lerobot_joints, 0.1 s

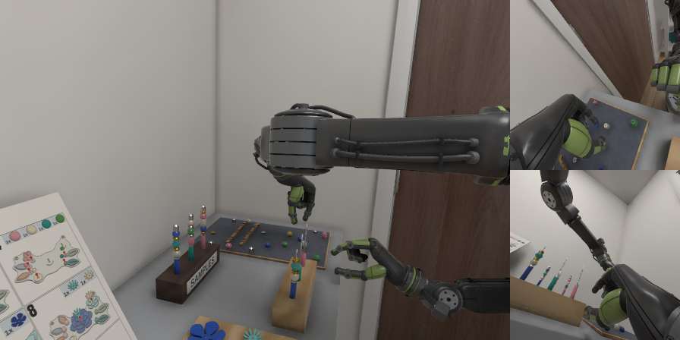R joints 4 3 -52 84 32 30 -18, 415 157 58, 69 68 -26, 31 5 95, 15, tips 15 26 125, 15 68 125, 7 43 74, -10 40 66, -22 39 60. L joints 86 33 -96 64 123 -61 -63, 571 138 106, -2 1 -100, -12 99 1, 14, tips 15 -25 124, 16 -65 125, 6 -44 74, -10 -40 65, -21 -39 59. Torso joints 473. Base. Camera -19 677 404, 82 -54 -21, -54 -84 3
{"right_j1.pos": 4.5, "right_j2.pos": 3.0, "right_j3.pos": -52.5, "right_j4.pos": 84.4, "right_j5.pos": 31.9, "right_j6.pos": 29.8, "right_j7.pos": -17.8, "right_grip.pos": 15, "right_thumb_x.pos": 14.6, "right_thumb_y.pos": 25.8, "right_thumb_z.pos": 124.7, "right_index_x.pos": 15.2, "right_index_y.pos": 67.7, "right_index_z.pos": 125.5, "right_middle_x.pos": 6.6, "right_middle_y.pos": 43.4, "right_middle_z.pos": 74.0, "right_ring_x.pos": -10.0, "right_ring_y.pos": 39.8, "right_ring_z.pos": 65.9, "right_little_x.pos": -21.5, "right_little_y.pos": 39.3, "right_little_z.pos": 59.6, "left_j1.pos": 86.0, "left_j2.pos": 32.7, "left_j3.pos": -96.2, "left_j4.pos": 63.8, "left_j5.pos": 123.5, "left_j6.pos": -61.4, "left_j7.pos": -62.9, "left_grip.pos": 15, "left_thumb_x.pos": 15.1, "left_thumb_y.pos": -24.7, "left_thumb_z.pos": 124.0, "left_index_x.pos": 15.7, "left_index_y.pos": -64.7, "left_index_z.pos": 125.0, "left_middle_x.pos": 6.4, "left_middle_y.pos": -43.6, "left_middle_z.pos": 73.5, "left_ring_x.pos": -9.5, "left_ring_y.pos": -40.3, "left_ring_z.pos": 65.3, "left_little_x.pos": -21.1, "left_little_y.pos": -39.1, "left_little_z.pos": 59.0, "t1.pos": 473.1, "forward.pos": 0.0, "left.pos": 0.0, "turn_left.pos": 0.0}

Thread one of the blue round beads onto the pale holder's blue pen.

{"right_j1.pos": 4.5, "right_j2.pos": 3.0, "right_j3.pos": -52.5, "right_j4.pos": 84.3, "right_j5.pos": 31.9, "right_j6.pos": 29.8, "right_j7.pos": -17.8, "right_grip.pos": 15, "right_thumb_x.pos": 14.7, "right_thumb_y.pos": 25.7, "right_thumb_z.pos": 124.7, "right_index_x.pos": 15.1, "right_index_y.pos": 68.5, "right_index_z.pos": 126.0, "right_middle_x.pos": 6.6, "right_middle_y.pos": 43.3, "right_middle_z.pos": 74.0, "right_ring_x.pos": -10.0, "right_ring_y.pos": 39.8, "right_ring_z.pos": 66.0, "right_little_x.pos": -21.3, "right_little_y.pos": 39.3, "right_little_z.pos": 59.7, "left_j1.pos": 83.3, "left_j2.pos": 26.3, "left_j3.pos": -97.6, "left_j4.pos": 56.5, "left_j5.pos": 122.0, "left_j6.pos": -54.7, "left_j7.pos": -57.9, "left_grip.pos": 11, "left_thumb_x.pos": 15.1, "left_thumb_y.pos": -26.7, "left_thumb_z.pos": 124.0, "left_index_x.pos": 14.7, "left_index_y.pos": -66.7, "left_index_z.pos": 125.0, "left_middle_x.pos": 6.4, "left_middle_y.pos": -43.6, "left_middle_z.pos": 74.6, "left_ring_x.pos": -9.5, "left_ring_y.pos": -40.3, "left_ring_z.pos": 66.3, "left_little_x.pos": -21.1, "left_little_y.pos": -39.1, "left_little_z.pos": 60.0, "t1.pos": 473.5, "forward.pos": 0.0, "left.pos": -0.2, "turn_left.pos": 0.0}
